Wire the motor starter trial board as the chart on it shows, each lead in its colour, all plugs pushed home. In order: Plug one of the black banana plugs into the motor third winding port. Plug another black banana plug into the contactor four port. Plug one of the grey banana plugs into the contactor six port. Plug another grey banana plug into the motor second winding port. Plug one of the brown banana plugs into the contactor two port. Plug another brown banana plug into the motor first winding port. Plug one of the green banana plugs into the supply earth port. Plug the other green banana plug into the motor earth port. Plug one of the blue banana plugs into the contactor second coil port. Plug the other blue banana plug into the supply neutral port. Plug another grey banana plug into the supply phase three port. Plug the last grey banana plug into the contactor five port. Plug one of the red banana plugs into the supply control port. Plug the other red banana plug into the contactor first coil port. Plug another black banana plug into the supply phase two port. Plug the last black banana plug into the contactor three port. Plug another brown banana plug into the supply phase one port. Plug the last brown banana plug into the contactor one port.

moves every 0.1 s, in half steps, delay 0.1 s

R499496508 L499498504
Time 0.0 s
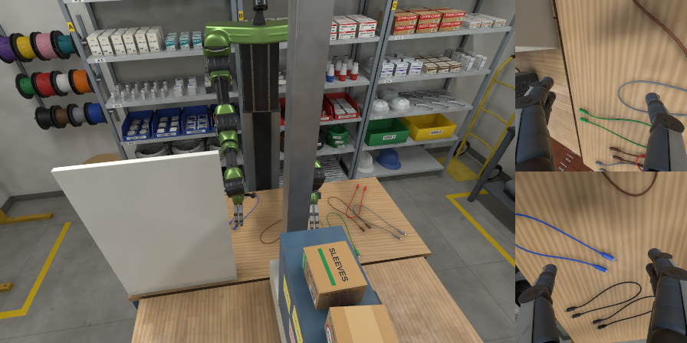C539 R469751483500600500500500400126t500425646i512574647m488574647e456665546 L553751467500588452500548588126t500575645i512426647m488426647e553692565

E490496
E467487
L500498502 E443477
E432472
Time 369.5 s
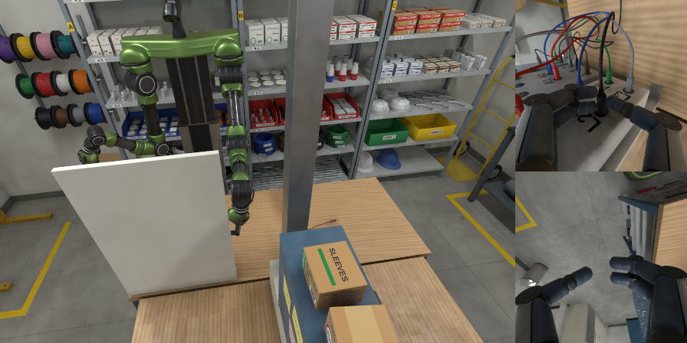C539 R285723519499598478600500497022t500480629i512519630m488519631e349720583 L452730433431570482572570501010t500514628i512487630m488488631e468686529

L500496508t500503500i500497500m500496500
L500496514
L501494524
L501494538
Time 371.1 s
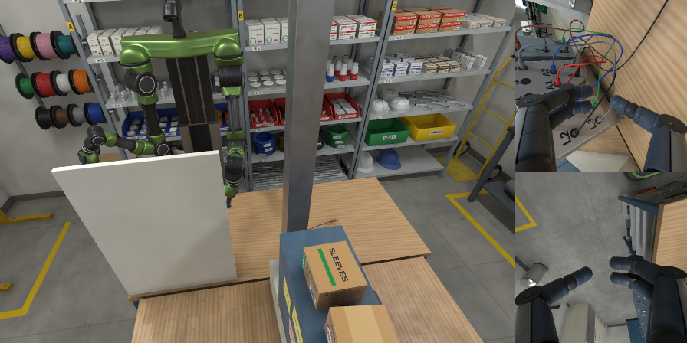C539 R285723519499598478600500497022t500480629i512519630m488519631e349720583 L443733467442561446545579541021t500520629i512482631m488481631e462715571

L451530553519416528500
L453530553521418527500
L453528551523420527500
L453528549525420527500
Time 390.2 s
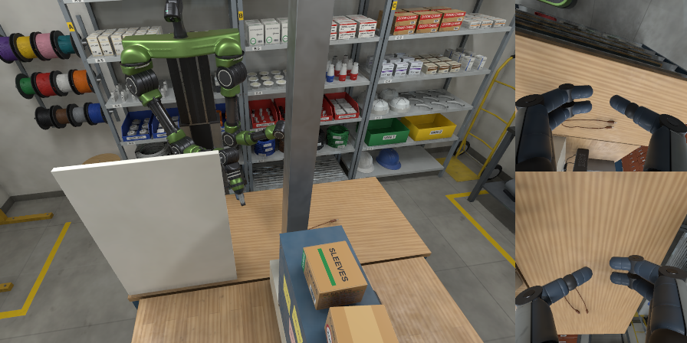C539 R473735483511599505471498596022t500480629i512519630m488519631e397701550 L544740557507597479595500531022t500520630i512481630m488481630e456719605

B500535500
B500541501
B499547501
B499552500
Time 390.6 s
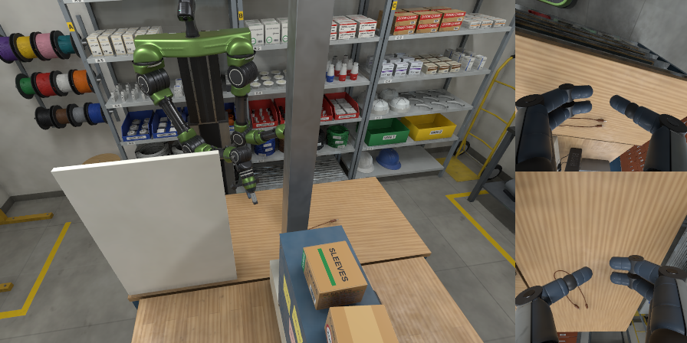C539 R486735485511599505471498596022t500480629i512519630m488519631e412701552 L557741558507597479595500531022t500520630i512481630m488481630e471719607

B500555500
B500558500
B500561500
B500562500
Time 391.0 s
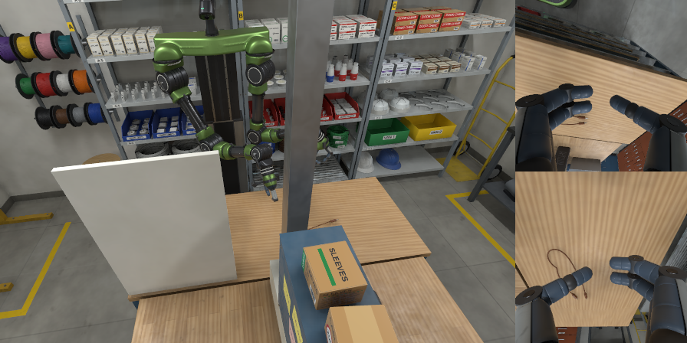C539 R512735490511599505471498596022t500480629i512519630m488519631e435701556 L583741563507597479595500532022t500520630i512481630m488481630e494719611

B500562501
B499561501
B499560500
B500557500
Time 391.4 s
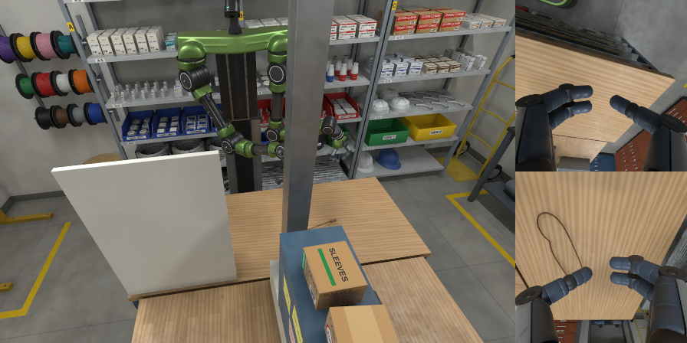C539 R539735493511599505471498596022t500480629i512519630m488519631e462701560 L610741567507597479595500532022t500520630i512481630m488481630e521719615

B500554500
B500549500
B500545500
B500539501
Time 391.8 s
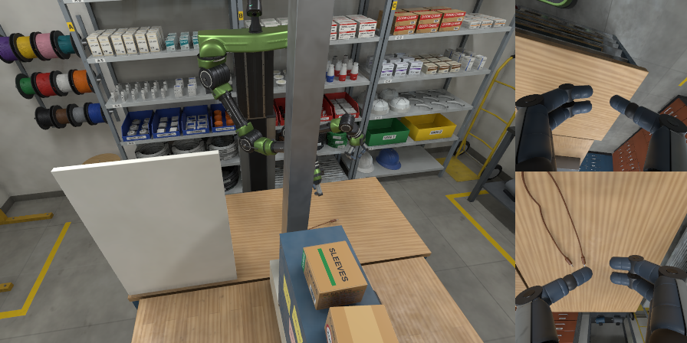C539 R562735497511599505471498596022t500480629i512519630m488519631e485702563 L633741570507597479595500532022t500520630i512481630m488481630e544719619

B499533501
B499526500
B500519500
B500511500
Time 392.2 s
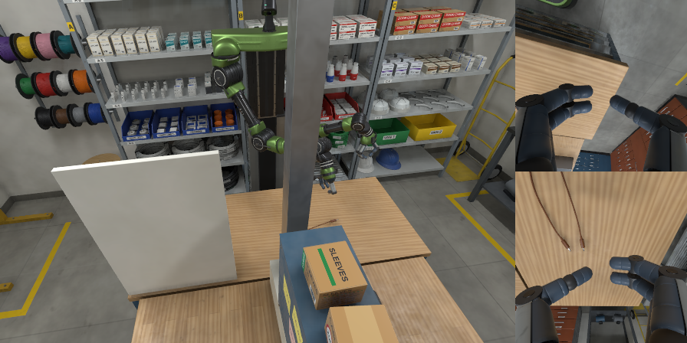C539 R577735500511599505471498596022t500480629i512519630m488519631e500702566 L648741573507597479595501532022t500520630i512481630m488481630e558719621

hold
hold
hold
hold
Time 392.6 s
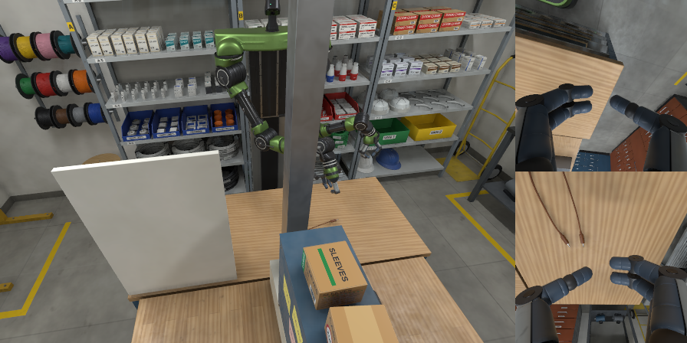C539 R579735500511599505471498596022t500480629i512519630m488519631e502702566 L650741573507597479595500532022t500520630i512481630m488481630e561719622

hold
R500500500
R488508492
R470520481
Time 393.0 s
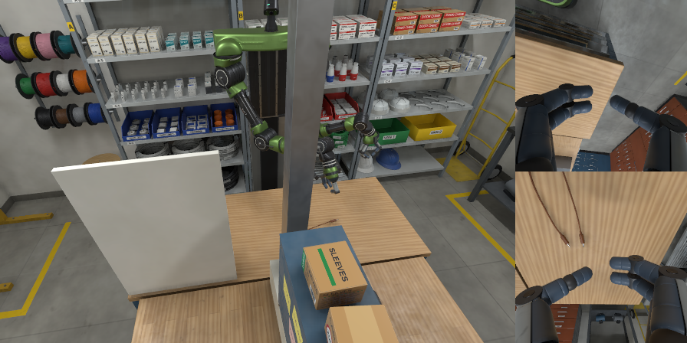C539 R579735500511599505471498596022t500480629i512519630m488519631e503701566 L650741573507597479595500532022t500520630i512481630m488481630e561719621

R445540463
R425556446
R415566436
R413570434
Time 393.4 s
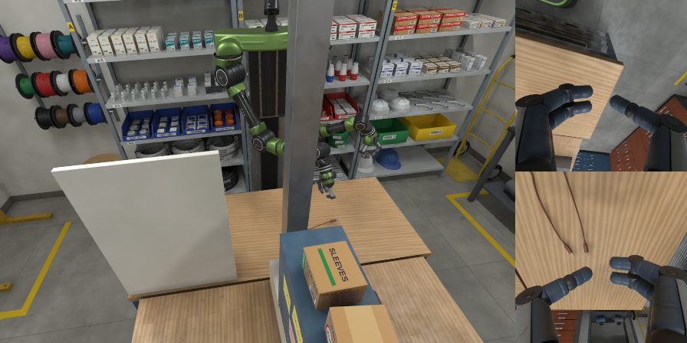C539 R572741494511599505470498596022t500480629i512519630m488519631e498703565 L650741573507597479595500532022t500520630i512481630m488481630e561719621

R427558444500502500500
R445542459
R468522479
R484510492
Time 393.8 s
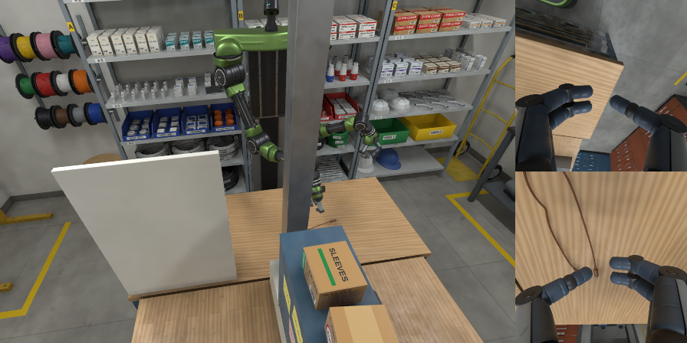C539 R560751484511599506471498596022t500480629i512519630m488519631e492705563 L650741573507597479595500532022t500520630i512481630m488481630e561719621

hold
hold
hold
B500504500
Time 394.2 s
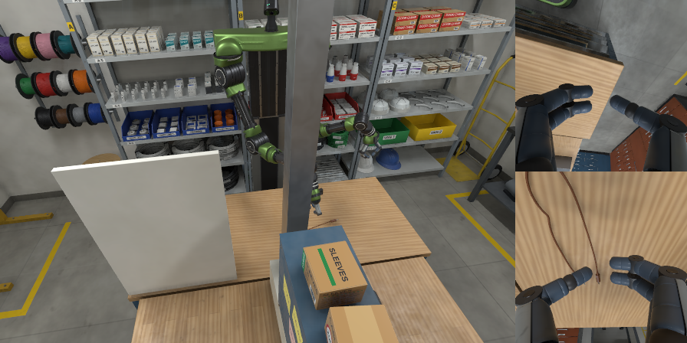C539 R558753483511599505471498596022t500480629i512519630m488519631e491705563 L650741573507597479595500532022t500520630i512481630m488481630e561719621

B500514500
B500528500
B501540500
B501545500
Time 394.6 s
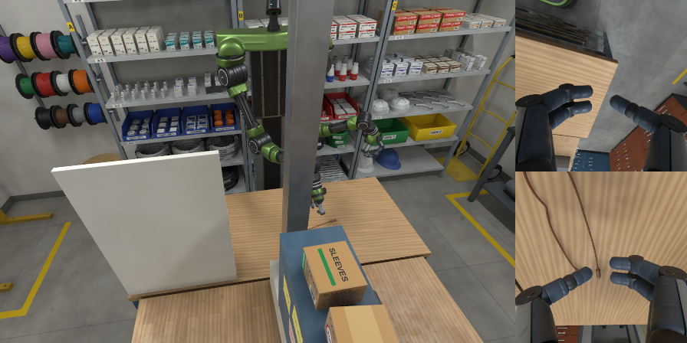C539 R564753484512599506471498596022t500480629i512519630m488519631e497705564 L656740574508597479595499532022t500520630i512481630m488481630e567719622

B500544500
B500536500
B500523500
L482490500
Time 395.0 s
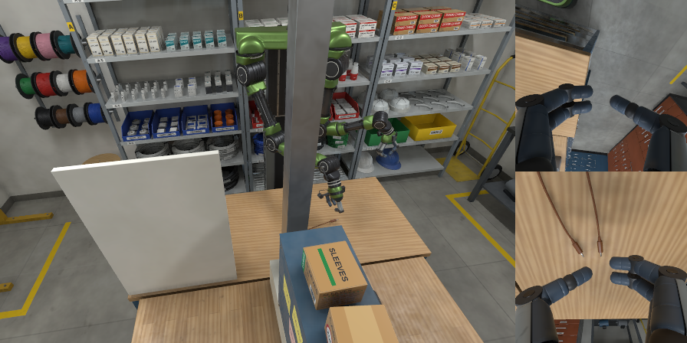C539 R585753487510599505471498596022t500480629i512519630m488519631e515705566 L677742577506597479595501532022t500520630i512481630m488481630e585719625

hold
hold
hold
hold
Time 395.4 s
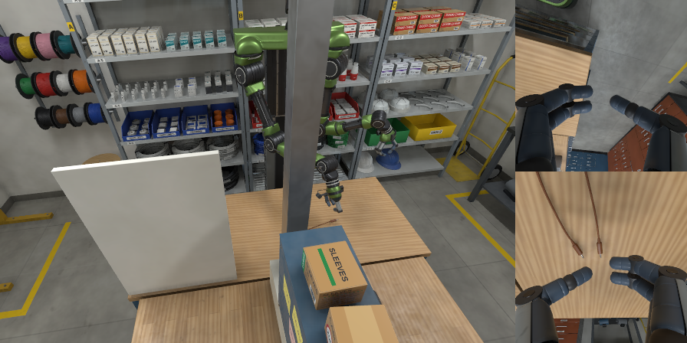C539 R582753487511599505471498596022t500480629i512519630m488519631e517706567 L674740577507597479595500532022t500520630i512481630m488481630e586719625

hold
hold
hold
hold
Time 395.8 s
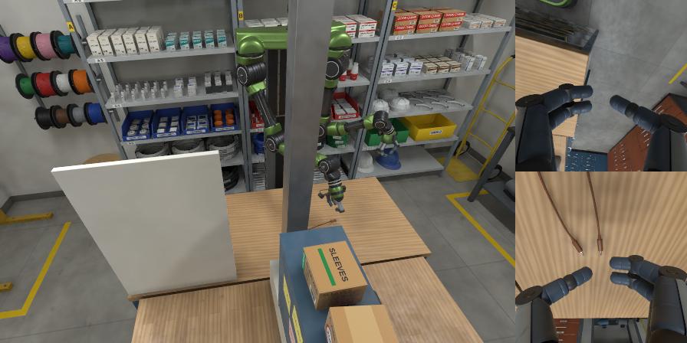C539 R585753487510599505471498596022t500480629i512519630m488519631e517705566 L677741577507597479595501532022t500520630i512481630m488481630e587719625

hold
hold
hold
R502514502
